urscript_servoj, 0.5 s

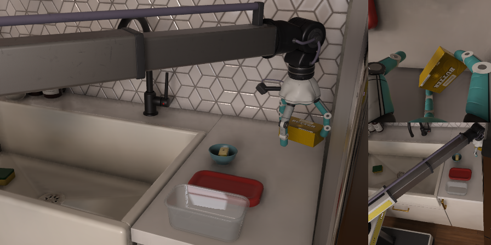R joints -48 270 273 3 -84 -21, 712 765 100, 4 11 -99, 36 93 12, 110, tips 0 -62 146, 56 31 146, -56 31 146. Torso joints 775. Camera 773 -163 495, -34 86 -39, 93 37 0
servoj([-0.8456, 0.270, 0.273, 0.0489, -1.4613, -0.3586])
rq_move(58)
set_thumb([0.000, -0.062, 0.146])
set_index([0.056, 0.031, 0.146])
set_middle([-0.056, 0.031, 0.146])
set_torso([0.775])

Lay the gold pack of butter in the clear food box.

servoj([-0.8354, 0.259, 0.261, 0.0529, -1.4631, -0.3953])
rq_move(84)
set_index([0.042, 0.029, 0.146])
set_middle([-0.042, 0.029, 0.147])
set_torso([0.773])
